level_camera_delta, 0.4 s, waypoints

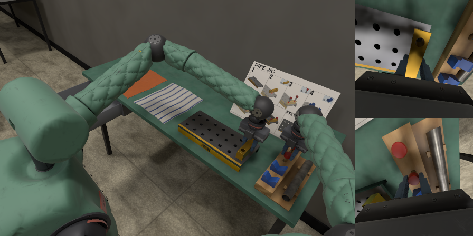R 496 728 644, -1 100 0, 61 1 -79, 27. L 334 721 681, 1 100 0, 73 -1 -69, 30. Base. Camera 1665, 2 64 76, 100 -4 0

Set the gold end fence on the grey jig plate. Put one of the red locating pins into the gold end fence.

R500500500499500500473 L496506504500501501470 B500500500
